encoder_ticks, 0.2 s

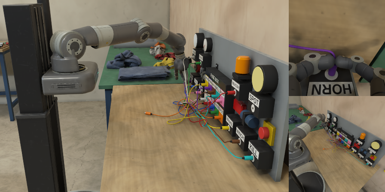R joints -35 81 31 34 -59 65 -57, 677 564 42, 24 13 -96, -12 99 11, 0, tips 0 -16 157, 30 104 172, 0 7 159, -30 112 168. Torso joints 797. Base. Camera 290 -1255 573, 6 95 -32, 100 -7 -1
1652,2971,2406,2436,1378,2790,1398,0,0,-16,157,30,104,172,0,7,159,-30,112,168,797,0,0,2048

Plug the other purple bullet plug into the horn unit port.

1605,3075,2408,2192,1379,2890,1254,0,0,-10,156,30,111,168,0,3,157,-30,117,164,797,0,0,2048
